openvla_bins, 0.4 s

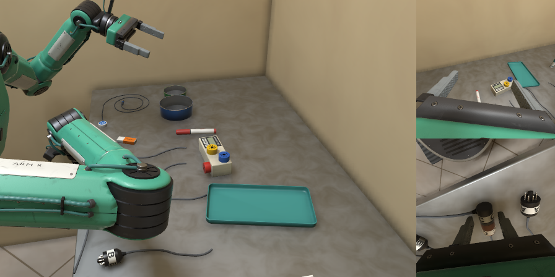R -264 143 978, 26 81 53, 1 -55 84, 50. L -161 -277 1110, 92 38 2, -25 64 -73, 110. Camera 681, 0 -84 -54

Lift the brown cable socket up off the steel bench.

131 137 134 128 128 128 116 128 128 128 128 128 128 255
